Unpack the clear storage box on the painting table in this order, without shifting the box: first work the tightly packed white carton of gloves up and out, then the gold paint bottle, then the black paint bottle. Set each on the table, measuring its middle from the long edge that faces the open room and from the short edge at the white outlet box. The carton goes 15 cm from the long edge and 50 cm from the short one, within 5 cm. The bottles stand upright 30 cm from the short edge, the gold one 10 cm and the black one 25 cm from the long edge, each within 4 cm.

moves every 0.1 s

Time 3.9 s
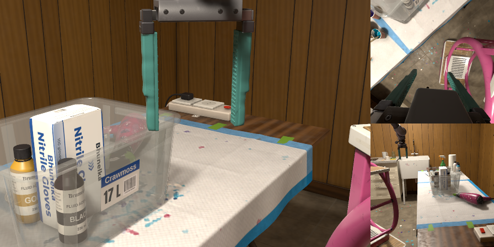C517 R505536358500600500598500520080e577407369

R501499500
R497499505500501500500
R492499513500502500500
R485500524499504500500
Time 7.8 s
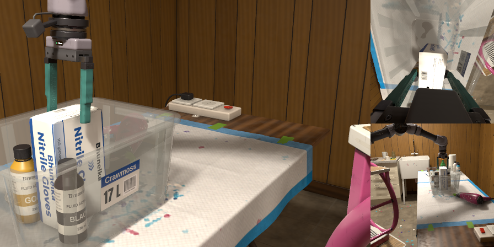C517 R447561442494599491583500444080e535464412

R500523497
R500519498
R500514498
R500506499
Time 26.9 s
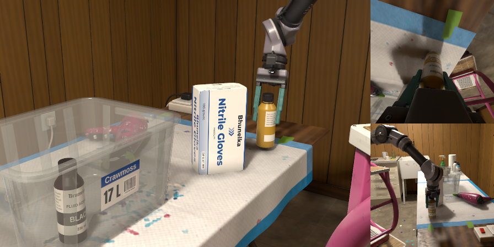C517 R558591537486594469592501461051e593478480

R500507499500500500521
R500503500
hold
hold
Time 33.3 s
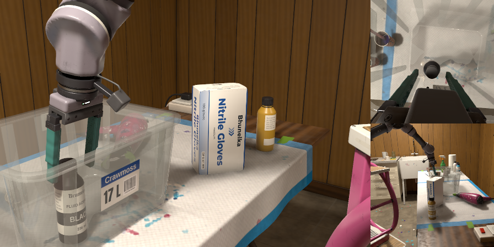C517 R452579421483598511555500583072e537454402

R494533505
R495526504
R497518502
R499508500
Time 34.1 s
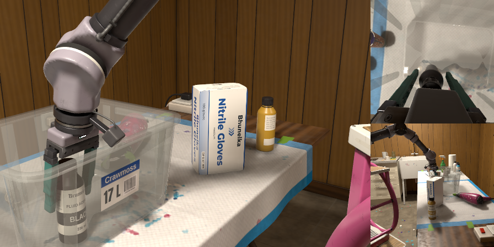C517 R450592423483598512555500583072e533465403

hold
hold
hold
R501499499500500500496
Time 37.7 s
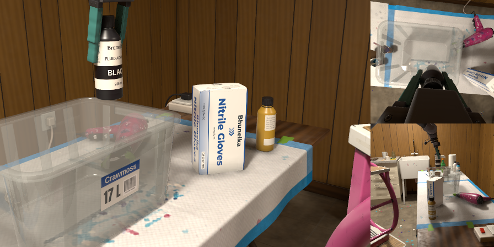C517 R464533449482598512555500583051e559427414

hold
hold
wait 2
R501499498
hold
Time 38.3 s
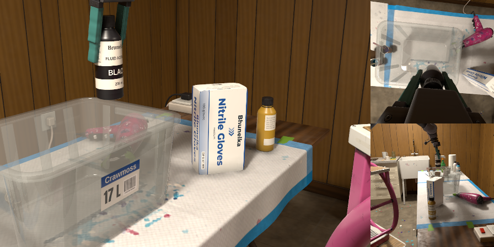C517 R464533449482598512555500583051e558427414

hold
hold
R508498511
R515498523
R522498535
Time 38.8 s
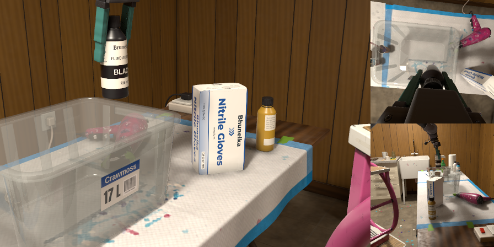C517 R467533454482598512555500583051e560427416

R525497539
R527498544
R527498545
R528498546
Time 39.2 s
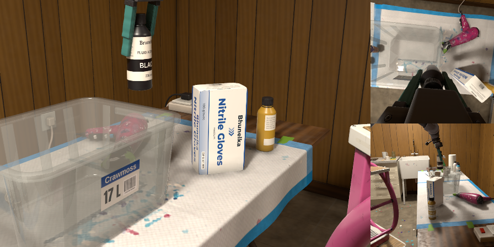C517 R478533473482598512555500583051e566426426

R528497546
R528498546
R528498546
R528498545
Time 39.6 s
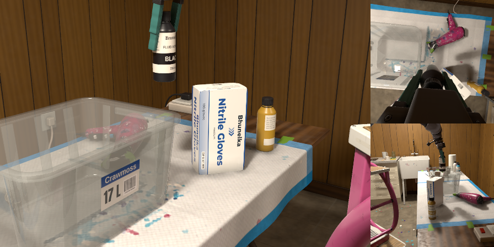C517 R489533493482598512555500583051e573427436

R527498545
R528499545
R528499546
R528502545
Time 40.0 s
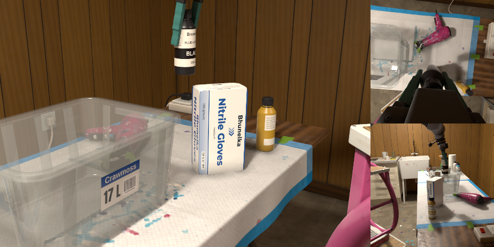C517 R501533513482598512555500583051e579431446

R528505545
R527509544
R526512543
R525517541
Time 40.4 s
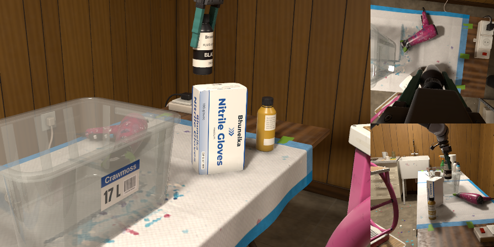C517 R512537533482598512555500583051e583439457

R524522540
R522529537
R520533533
R517538528
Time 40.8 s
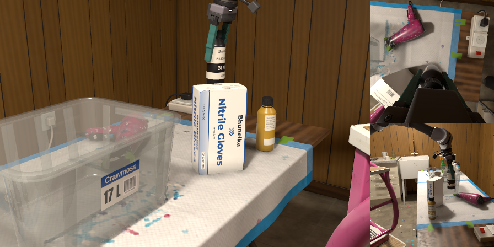C517 R521550549482598511555500583051e586453468

R515542524
R511546518
R509548514
R506547509
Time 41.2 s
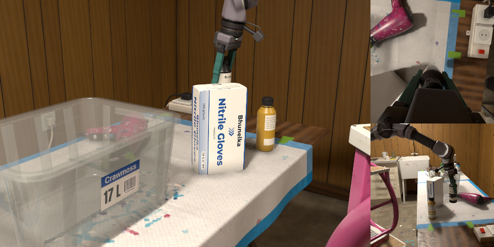C517 R526570558482598512555500583051e587471475

R504544506
R501537503
R501530500
R500520499
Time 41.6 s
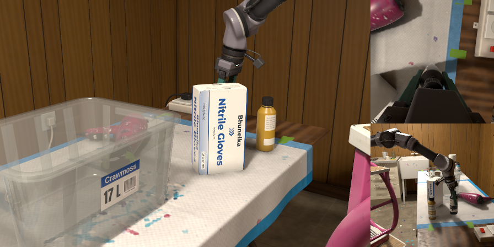C517 R528587560482598512555500583051e586484478

R500514499
R500509499
R500507499
R500502499
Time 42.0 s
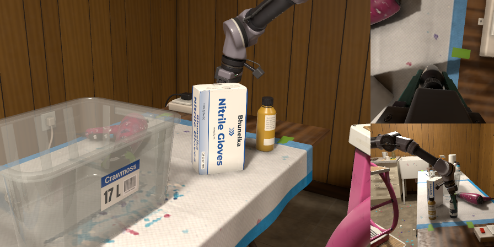C517 R527593560482598512555500583051e586488478

hold
hold
R500500499500500500521
hold
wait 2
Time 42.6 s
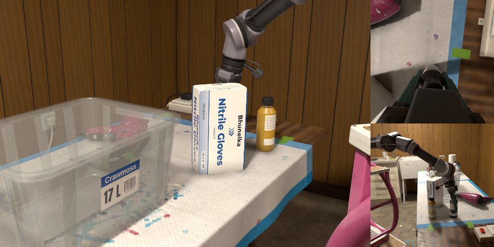C517 R527593560482598512555500583056e586489478

hold
hold
R501492499
R503483498
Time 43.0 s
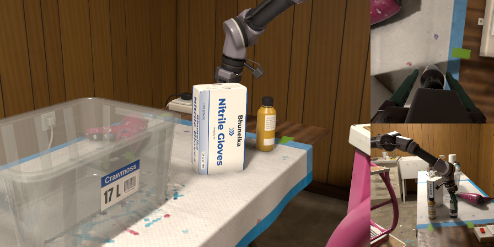C517 R528592560482598512555500583072e586488478

R505471497
R506462495
R507456495
R507454495
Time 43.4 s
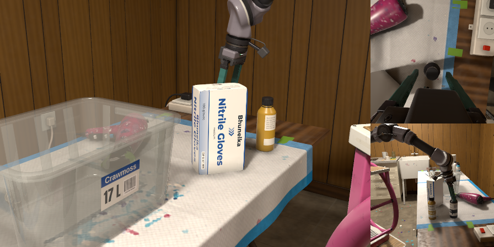C517 R530576558482598512555500583072e588473477

R507457495
R506462495
R505469496
R503475497
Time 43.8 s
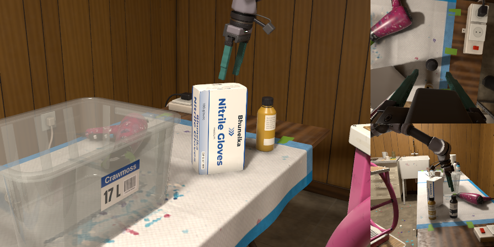C517 R533561557482598512555500583072e591461474

R502483497
R501492498
hold
hold
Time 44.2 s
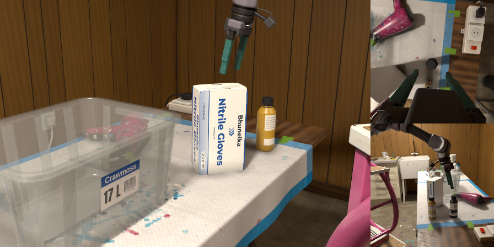C517 R533558557482598512555500583072e592458473

hold
hold
hold
hold
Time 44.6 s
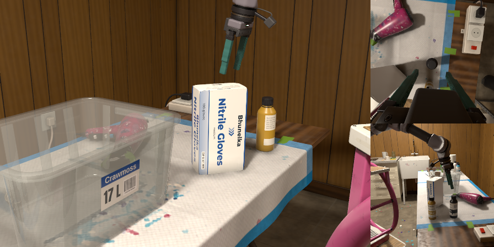C517 R533558557482598512555500583072e592458473

hold
hold
hold
hold
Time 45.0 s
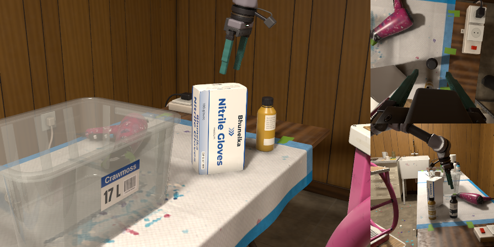C517 R533558557482598512555500583072e592458473

done
